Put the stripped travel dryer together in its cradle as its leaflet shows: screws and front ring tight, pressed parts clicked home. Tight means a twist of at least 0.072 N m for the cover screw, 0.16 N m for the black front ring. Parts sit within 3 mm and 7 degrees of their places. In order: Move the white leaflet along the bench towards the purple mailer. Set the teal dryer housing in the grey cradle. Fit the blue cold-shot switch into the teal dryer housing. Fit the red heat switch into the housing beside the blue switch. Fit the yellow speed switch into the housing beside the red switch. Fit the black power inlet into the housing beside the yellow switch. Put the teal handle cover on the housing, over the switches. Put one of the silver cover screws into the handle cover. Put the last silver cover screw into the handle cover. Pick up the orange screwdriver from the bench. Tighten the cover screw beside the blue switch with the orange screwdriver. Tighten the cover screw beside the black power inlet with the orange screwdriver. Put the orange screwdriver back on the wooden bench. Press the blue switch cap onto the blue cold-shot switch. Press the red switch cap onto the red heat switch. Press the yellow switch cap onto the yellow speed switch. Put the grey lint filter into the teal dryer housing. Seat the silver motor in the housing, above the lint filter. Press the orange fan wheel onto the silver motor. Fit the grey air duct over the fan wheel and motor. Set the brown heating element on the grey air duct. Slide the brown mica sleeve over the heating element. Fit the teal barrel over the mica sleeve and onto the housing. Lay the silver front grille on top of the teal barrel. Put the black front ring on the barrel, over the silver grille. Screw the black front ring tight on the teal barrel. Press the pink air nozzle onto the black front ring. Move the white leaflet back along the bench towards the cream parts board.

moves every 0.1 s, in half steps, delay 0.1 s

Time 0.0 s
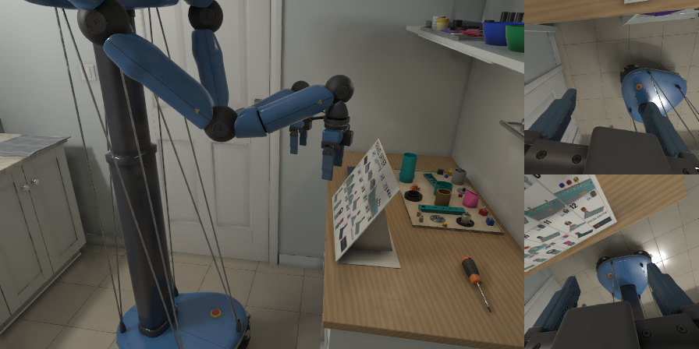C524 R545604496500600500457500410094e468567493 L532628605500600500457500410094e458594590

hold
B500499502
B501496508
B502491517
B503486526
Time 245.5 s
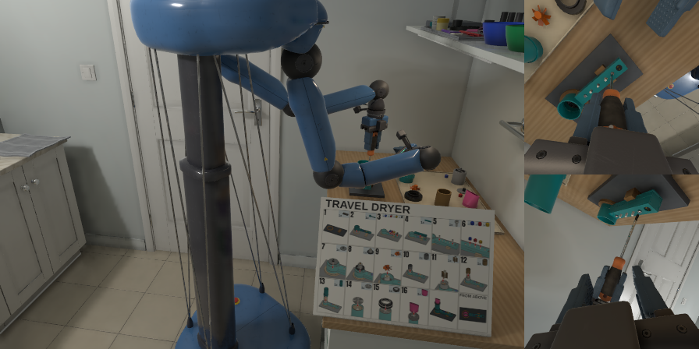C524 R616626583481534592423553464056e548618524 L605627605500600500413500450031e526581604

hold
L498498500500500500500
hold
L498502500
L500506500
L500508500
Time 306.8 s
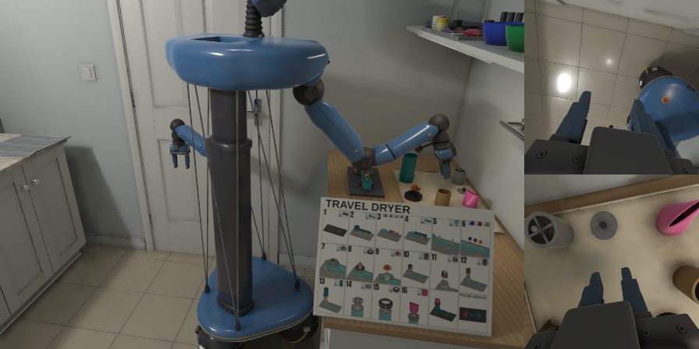C524 R689658603529596497484502401028e596635598 L387696716500600500599500483056e447656666

R582526490499502508500
R568526494499502504500
R547524495
R527518496
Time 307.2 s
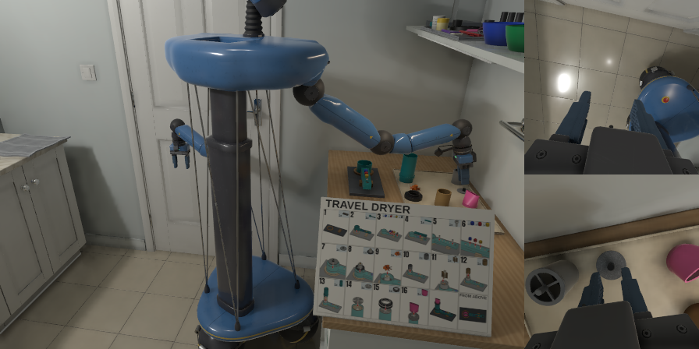C524 R706664601523597495482500402028e613615597 L387696716500600500599500483056e447656666

R512510500
R504502501
R500500500
hold
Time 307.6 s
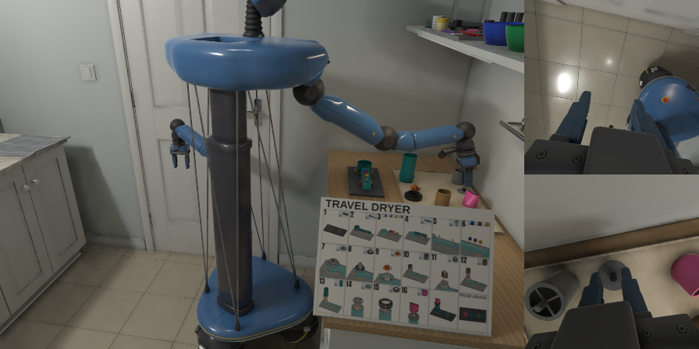C524 R708666601524597495482500402028e614614597 L387696716500600500599500483056e447656666

hold
R500508500
R498518500
R498524500
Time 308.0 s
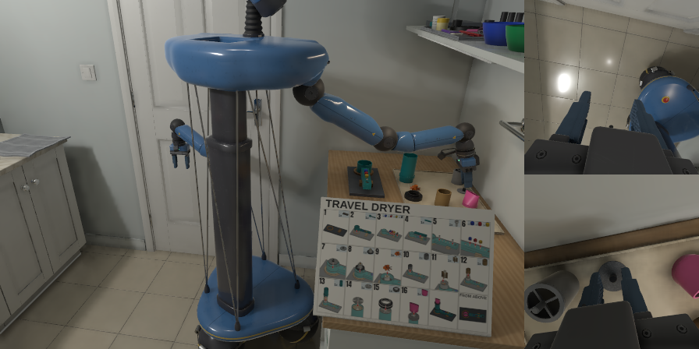C524 R708668601524597495482500402028e614614597 L387696716500600500599500483056e447656666

R500524500
R500516500
R500510500
hold
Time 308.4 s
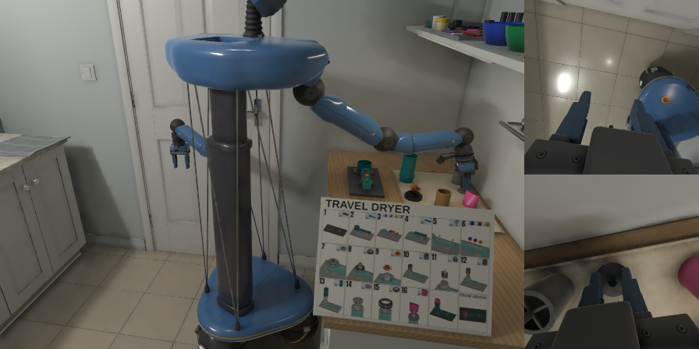C524 R708672601524597495482500402028e614615597 L387696716500600500599500483056e447656666

hold
R500500500500500500472
hold
hold
hold
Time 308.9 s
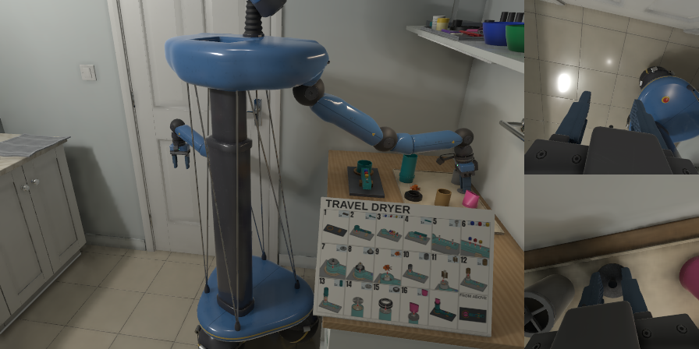C524 R708672601524597495482500402014e614614597 L387696716500600500599500483056e447656666

hold
hold
hold
hold
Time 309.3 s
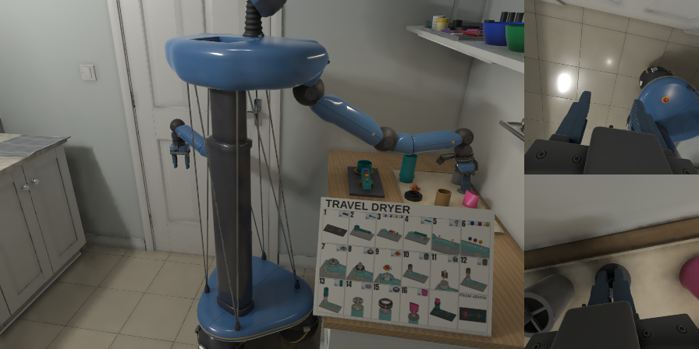C524 R708672601524597495482500402010e614614597 L387696716500600500599500483056e447656666

R500496500 L500498500
R500486500e502486500 L500488500e500488500
R500472500e502470500 L500472500e500472500
R500458500e500460500 L500458500e500460500
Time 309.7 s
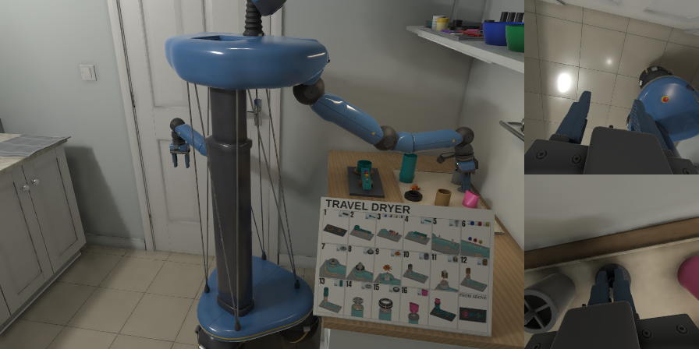C524 R708669601524597495482500402011e614611597 L387693716500600500599500483056e447653666

R498450500e500458500 L500450500e498458502
R498448500e500458500 L500448500e498458502
R500454500e502456498 L500454500e498458502
R500458500e502456498 L500458500e500458500
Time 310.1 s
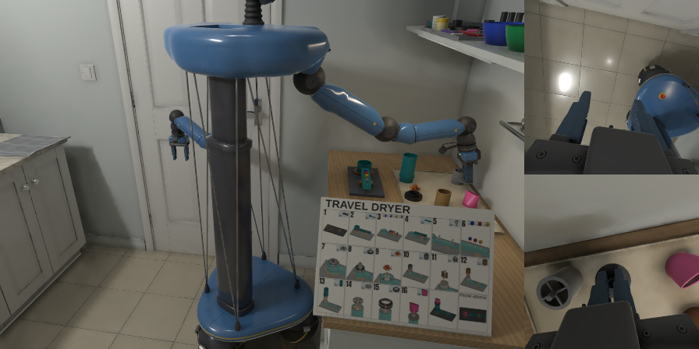C524 R708658601524597495482500402011e614602597 L387682716500600501599500483056e447643667

R500458500e500456498 L500458500e500458500
R498458498e500456500 L500458500e500458500
R498462498e500456500 L500462500e500458498
R500472500e502458500 L500474498e502460498
